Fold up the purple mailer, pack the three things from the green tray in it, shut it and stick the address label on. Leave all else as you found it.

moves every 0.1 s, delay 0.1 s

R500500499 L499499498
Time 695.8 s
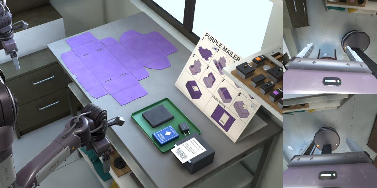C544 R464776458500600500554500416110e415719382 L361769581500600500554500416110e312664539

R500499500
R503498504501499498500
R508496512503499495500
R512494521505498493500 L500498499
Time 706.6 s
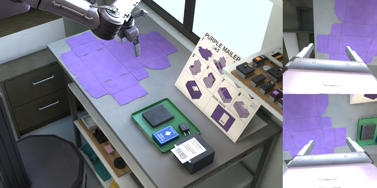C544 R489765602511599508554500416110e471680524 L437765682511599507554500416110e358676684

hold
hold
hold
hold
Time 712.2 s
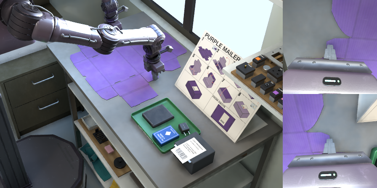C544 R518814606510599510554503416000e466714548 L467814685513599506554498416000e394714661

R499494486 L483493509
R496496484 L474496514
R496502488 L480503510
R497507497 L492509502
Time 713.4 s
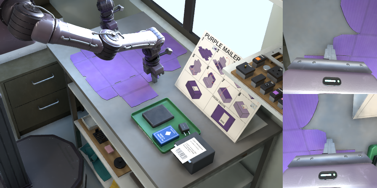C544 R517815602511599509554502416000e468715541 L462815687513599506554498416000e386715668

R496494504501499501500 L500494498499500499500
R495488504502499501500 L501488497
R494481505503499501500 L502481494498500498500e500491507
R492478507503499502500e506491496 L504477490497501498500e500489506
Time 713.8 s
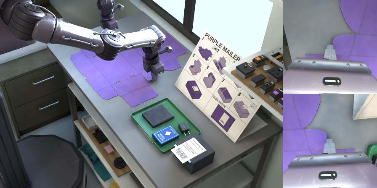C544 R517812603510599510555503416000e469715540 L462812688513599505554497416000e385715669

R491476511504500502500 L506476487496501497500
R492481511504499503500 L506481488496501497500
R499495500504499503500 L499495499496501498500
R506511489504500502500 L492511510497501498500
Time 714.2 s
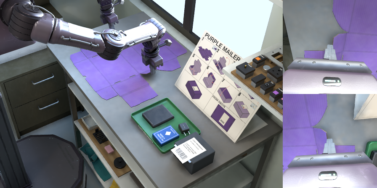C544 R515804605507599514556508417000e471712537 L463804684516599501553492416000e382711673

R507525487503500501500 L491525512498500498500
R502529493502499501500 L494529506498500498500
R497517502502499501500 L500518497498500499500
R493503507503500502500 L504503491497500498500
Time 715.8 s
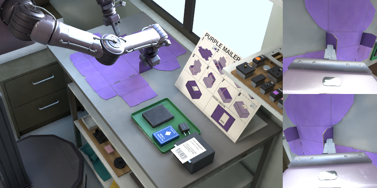C544 R506802619488590542555541427000e470716535 L472802671533590473544459420000e380715672

hold
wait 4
R498499499
R497499499
hold
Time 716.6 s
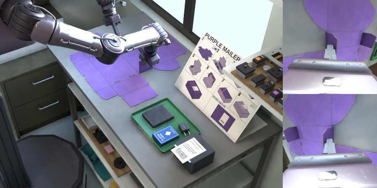C544 R506802619488590541555541427000e470715535 L472802671533590473544459420000e380715672

hold
R497499500499501499500 L500499497501500501500
R492503507495502497500 L504503491505499504500
R487507515491502494500 L509507484509499506500
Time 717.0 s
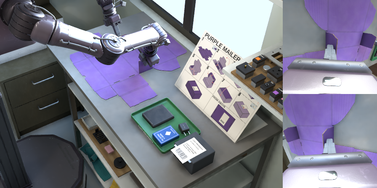C544 R506802619489591540554540426000e469716535 L473802671533591473545460420000e381715672

R486511517490502493500 L510511482510499506500
R488514515491502494500 L509514483510499506500
R491515511492501495500 L506515487508499505500
R494514507494501496500 L504514491506499503500
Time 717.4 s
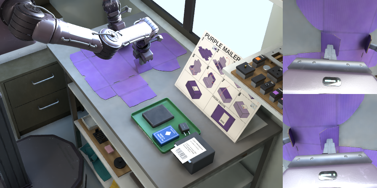C544 R501807626498596528555524420000e466716545 L477807664524596487549476416000e390715664

R496512504497501497500 L501512495504499502500
R497507502 L499507496
R497491500498500499500 L498492497502500501500
R499476497497501498500e508488500 L497477500503499502500
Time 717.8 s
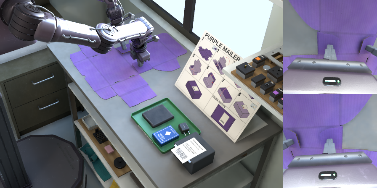C544 R499813629502598522555517418000e463717553 L479812662521598493551483416000e395716658

R506469486495501496500e513485492 L491469512505499503500
R514471473493501496500e512488487 L482470524507499504500
R520480465493501496500e510491487 L477480532507499505500e493487516
R519490463493501496500 L474491533507499505500e493490513
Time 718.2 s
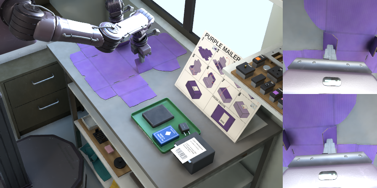C544 R503801623507599514554508416000e468712547 L475801667516599501552492415000e391712665

R504498465495501498500 L471497519504499504500
R487501469497500501500 L466501502500500503500
R473504465498500503500 L456504491498500502500
R466505460499500503500 L449505487497500502500
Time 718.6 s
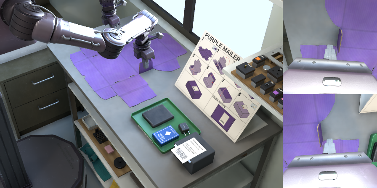C544 R505800608510599507554500416000e471712536 L463800676510599507553500415000e383711673

R463507458499500503500 L447506484497500503500
R463507459499500503500 L447507483
R463508460499500504500e495502463 L448508483498500502500e463502511
R462509460499500504500 L449509483497500503500e466500509
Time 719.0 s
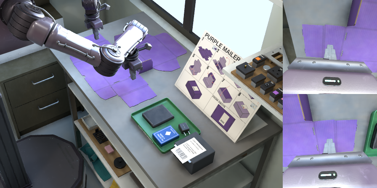C544 R490802590506600505553501416000e470716516 L440802669507600503553499416000e364715680

R463511461499500503500 L449511483497500503500e467501506
R465515464498500503500 L452515483498500503500e469502503
R474521475498500503500 L467521487498500502500e482504499
R485525487499499503500 L482525492498500502500
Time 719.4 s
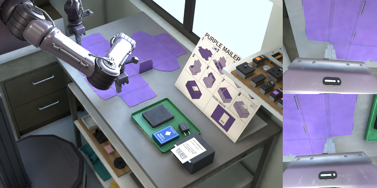C544 R474808573501600503553502415000e467716501 L418808662503600500554498416000e348715683

R495520495 L493520497
R499511499500500501500 L499511499
R499504499
hold
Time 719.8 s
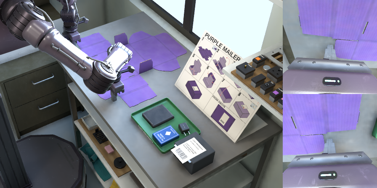C544 R470815570498600502554503416000e465718500 L413815660502600498554498416000e347717682

hold
R497502502500501500500 L502502498499501500500
R494501505 L505501497
R493501507 L507501495
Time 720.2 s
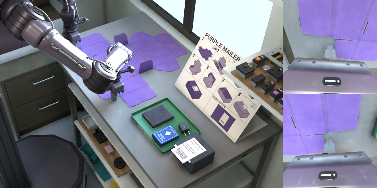C544 R470815570499600502553502415000e465719500 L413815660501600498553498415000e347717682

R493501507501501501500 L508501493
R495501506 L505501494
R497500504 L503500496499501499500
R497495503 L502495496
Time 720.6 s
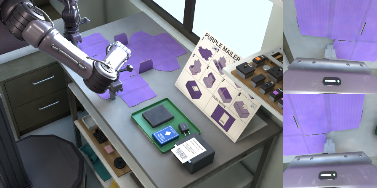C544 R468815572499600501552501415000e465719501 L415815659501600498553498415000e349718681

R497489503502500501500 L502489496
R496482505503500501500 L503482494498500498500
R495478507503499502500 L505478491497500497500
R492477511504499503500 L506477488496501497500
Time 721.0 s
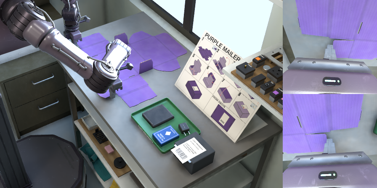C544 R468811572499600502552503415000e465718500 L415812658501600498553497415000e348717682

R492480512505500503500 L507480487495500497500
R498494502 L501494497496500498500
R506510491503500502500 L494510509497500498500
R507523488503500502500 L492524512497500498500
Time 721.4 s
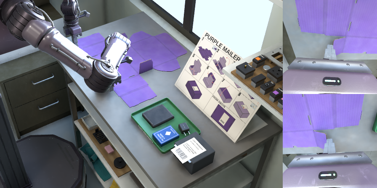C544 R466804575496600507552508415000e466716499 L417804655504600493553492415000e346715683

R504529492503500501500 L495529508498500498500
R498520500 L499519499498500498500
R494505507503500501500 L504505491497500498500
R494492509507500504500 L505493490494500496500
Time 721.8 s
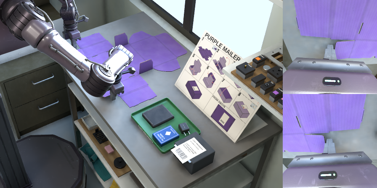C544 R468815572493599510552512416000e463718496 L415815659507599489552487416000e343717682

R494485509511500506500e500491489 L505484491490500494500
R491481513513500508500 L507481487488500492500
R489481515514500508500 L509482484487500491500
R488484518514500508500 L510484481486500491500
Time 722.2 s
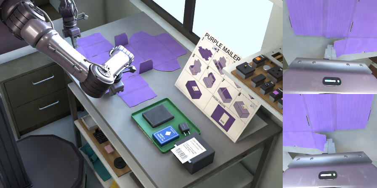C544 R466810575485596523550527418000e463715491 L417810656514596477551473418000e339715683

R488487519511500507500 L511486481488500493500
R488488519507500504500 L511488481493500496500e504500501
R488490518 L511490481
R489494516498500499500 L510494482502500501500
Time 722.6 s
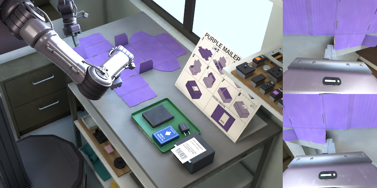C544 R462804582477590537547544424000e462715489 L421804649523590462547456424000e337714683

R491496514496500497500 L508497485505500502500
R494498508497500498500 L504499491
L500499498501500501500
hold
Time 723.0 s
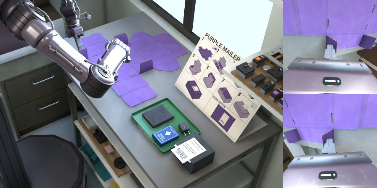C544 R458802589478591535548541422000e463718494 L426802642522591465548459423000e341716683

hold
L500500499
hold
hold
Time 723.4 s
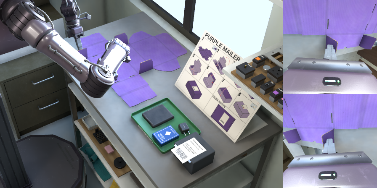C544 R458802589478591535548541422000e463718494 L425802642521591465548459422000e342716683

hold
R500500500
hold
hold
hold
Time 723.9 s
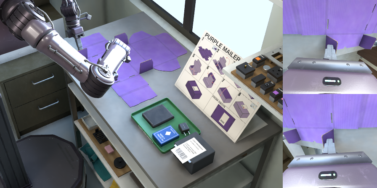C544 R458802589478591535548541422000e463718494 L426802642521591465548459422000e342716683

R495504508495500497500 L505504490505500503500
R491508516490500494500 L511508482510500506500
R490512518489500493500 L513512480511500507500
R491515516490500494500 L511515483510500506500
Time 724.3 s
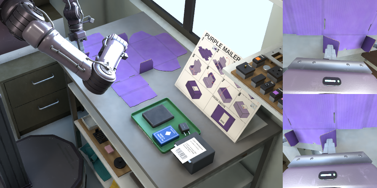C544 R456805593484595526550530419000e464721501 L429805637516595474550470419000e348719681

R491516511492500495500 L506516487508500505500
R493514507494500496500 L503515491506500503500
R495512504 L502512494504500502500
R497507502499500499500 L501507496
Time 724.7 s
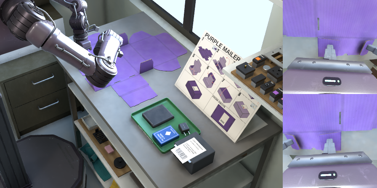C544 R453812598490598515552518416000e464725515 L432812632509598485552482417000e360724675

R498492501499500498500 L500492498502500501500
R500477498497500498500e507491508 L499477501503500501500
R508470487495500497500e514481504 L492470512505500503500e505485509
R515471475493500496500e520470499 L483472524507500505500e504474517
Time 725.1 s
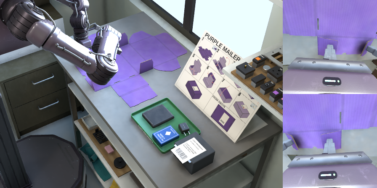C544 R453806598493599511552513416000e465725518 L432806633507599489552487416000e363724675

R520481466492500495500e520465494 L478481533508500505500e501467520
R522490464493500495524e516467490 L479490536507500505500e499468518
R512491475498500494500e509479486 L493497529504500503500e503480509
R501488489504500492540e502490483 L511500520502500501540
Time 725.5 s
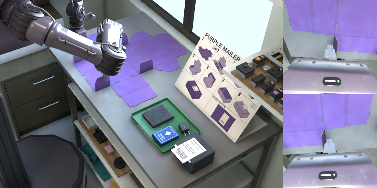C544 R462799584501600501553501415000e473711514 L424800647500600499553499415000e363711683

R496487495507499491540 L522501519501500501540
R496487497508499490540 L529501521500500500540
R494489499508500490535 L533502517500500500540
R492492503508500491500 L535504510501500500540
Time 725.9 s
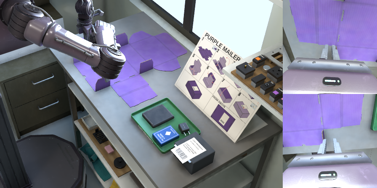C544 R460793582515598512554502416029e473707506 L435800656500600500553500415019e368709682

R491497507507500491500 L536506498501500500540
R491502508507500491500 L534508488501500500540
R491507508505499494500 L529515484501500500540
R493509506503500497500 L523521485500500499540
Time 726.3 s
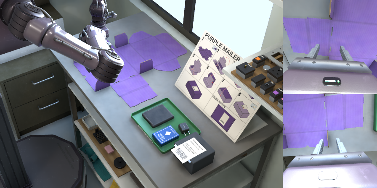C544 R457793585527593522554504416042e471709503 L450804654499600501553501415077e382710674

R495512504 L514523489500500499526
R497513503 L505522494
R497512502 L501516497
R498509501500499500460 L499510499
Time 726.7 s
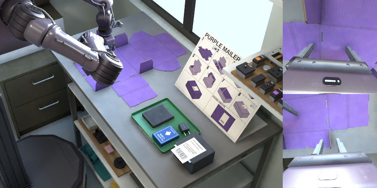C544 R455799587529593524554505416042e470712503 L456814650499600501553501415110e390714665

R499507500500499500460 L498508500
R500505500500500500460 L498510500501500501500
L498512500
R500501501500500500473
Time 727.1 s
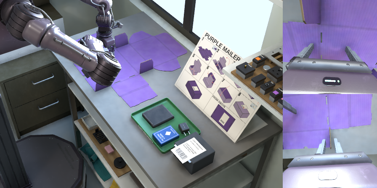C544 R455802587529593524554505416020e469713504 L456815650500600500553500415109e391715664

L498513500
hold
hold
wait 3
R504498502496499506500e504498509
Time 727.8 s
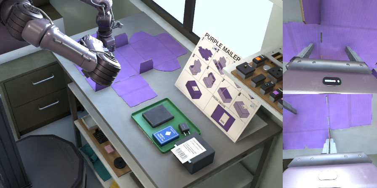C544 R455802587529593524554505416002e469713504 L456815650500600500553500415109e391715663

R507495504492499512500e506497517
R511494507489500517500e507496524
R514493508487500521500e508494530
R517494510485500525500e510488541
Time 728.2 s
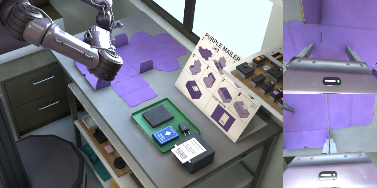C544 R457800588513598514553505416002e471712511 L456815650500600500553500415109e391715663

R519495512484500525500e509482551
R522497514490500516500e506482544
R524501515497501506500e503485529
R525505516e502486522
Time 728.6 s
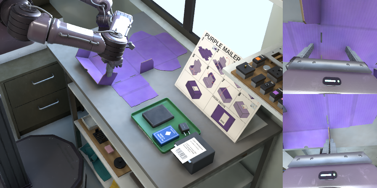C544 R464797592478597492552505415003e475705530 L457815650500600500554500416109e391715663

R525509516e500490521
R524513516502499498500e497494521
R521515514502499498519e496496520
R513511509e497498509
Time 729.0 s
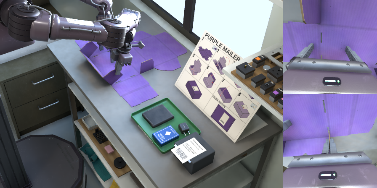C544 R473800598477597491551504414003e474701541 L457815650500600500554500416109e391715663

R506506504
hold
hold
hold
